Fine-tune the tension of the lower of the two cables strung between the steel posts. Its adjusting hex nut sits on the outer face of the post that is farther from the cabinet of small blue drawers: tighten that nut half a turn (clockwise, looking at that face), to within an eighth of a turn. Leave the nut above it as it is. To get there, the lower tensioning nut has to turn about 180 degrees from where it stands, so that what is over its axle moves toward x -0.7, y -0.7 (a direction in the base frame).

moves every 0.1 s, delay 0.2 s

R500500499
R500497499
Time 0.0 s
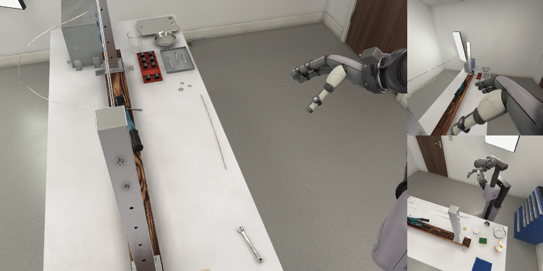C545 R548613391424565493489499599081t513490603i518589604m503590605r489590602e625622421

R500490499e500491500
R499480499e500482499
R499473499e500475499
R499470499e500473498
R500472499e500473499
R500478499e500475503
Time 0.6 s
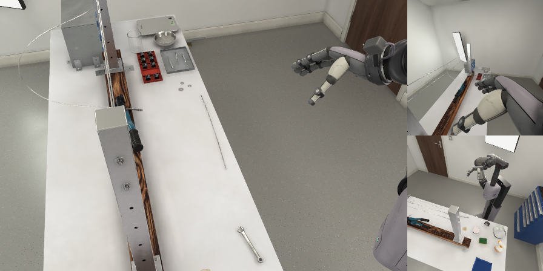C545 R548607391424565492489499599081t513490603i518589604m503590605r489590602e625617421

Re500483503
hold
hold
hold
hold
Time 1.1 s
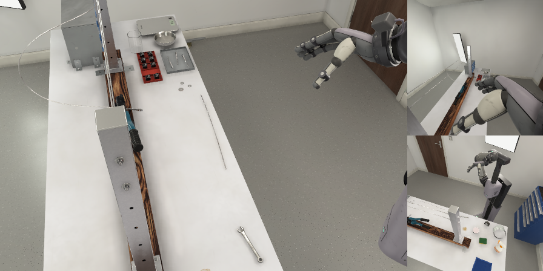C545 R548599391424565493489499599081t513490603i518589604m503590605r489590602e625608421

Rm500499500
Ri498500500m500484499r500491501
Ri496500500m500463488r500464495
Ri496500500m501452468r502446473
Ri497500500m502462463r502455456
Rm502482471r502478459
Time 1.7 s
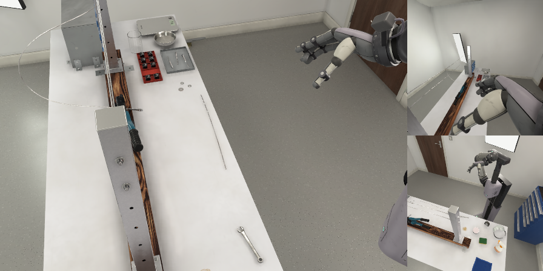C545 R548599391424565493489499599074t513490603i515589604m503564600r489568602e625608421

Rm501495487r501496477
Rm500498494
Rt500501500m500500496r500500497
R497502498499500501500t500509501i500492501
R493506497496501503500t500512501i500489501
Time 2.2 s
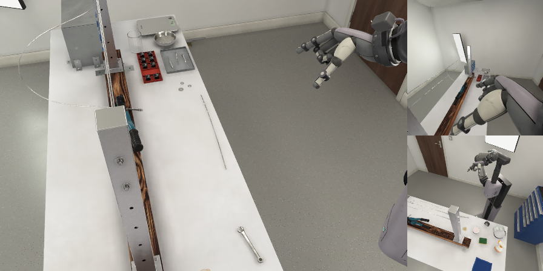C545 R548599391424565493489499599060t513489603i513589604m505536565r492534557e625608421

R488511494493502506500t500515501i500487501
R483515492490503508500t500513500i500487500
R478519489486504510500t500513500i500487500
R473523487483505512500t500513500i500488500
R470527485480505513500t500512500i500488500
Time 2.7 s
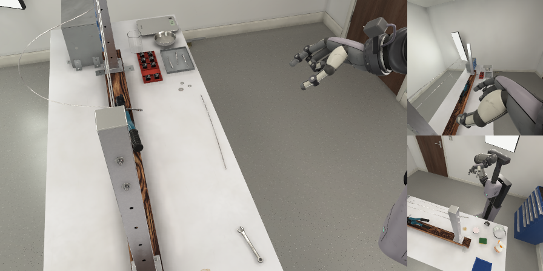C545 R544603389419558489492507599036t513506605i513572605m505537563r491534556e623609422

R466531483478505514500t500509500i500489500
R464533482476506515500t500508500i500495500
R461534481473506515500t500502500i500495500
R460536480471506514500t500503500
R458538479469505514500t500506498i500492498m500500499r500500499
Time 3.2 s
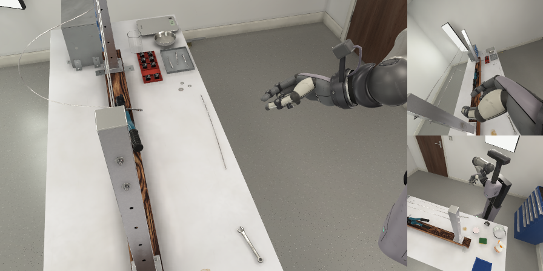C545 R530614382408536482495536593013t513521605i513558605m505537563r491534556e616611423

R457538478468505513500t500501500i500499500r501500500
R457538478467504511500t500507498i500493498m500500499r500500499
R458537478467504510500t499498501i499503501m500500501r500500501
R458537478467503508500t500499501m500500501
R460535479467503506500t500497501
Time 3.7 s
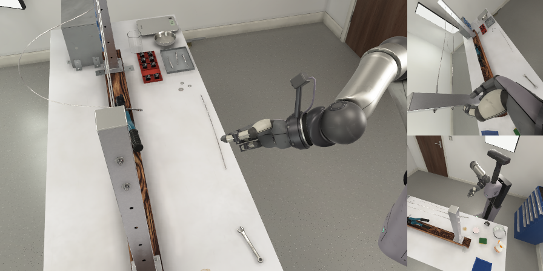C545 R509631372402505479490576565005t513526604i513551604m505537562r492534555e600619421

R461534480468502505500
R464531482470502503500
R467529483472502502500
R471525484474501501500
R474522486477501500500
